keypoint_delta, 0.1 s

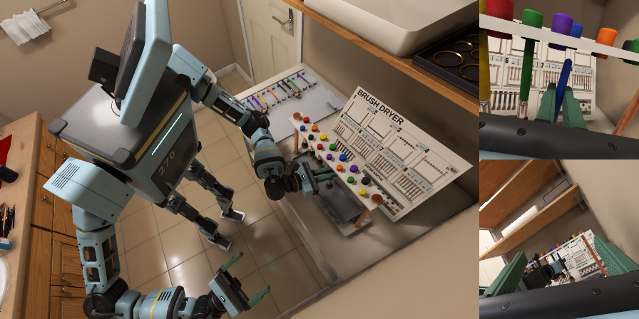R -104 683 75, 77 -45 45, 61 31 -73, 99. L 182 726 385, 98 -1 19, 19 1 -98, 11. Base. Camera 906, -17 82 54, 98 20 0

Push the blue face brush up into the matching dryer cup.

R500501500 L518500505498501510503502488 B500500500
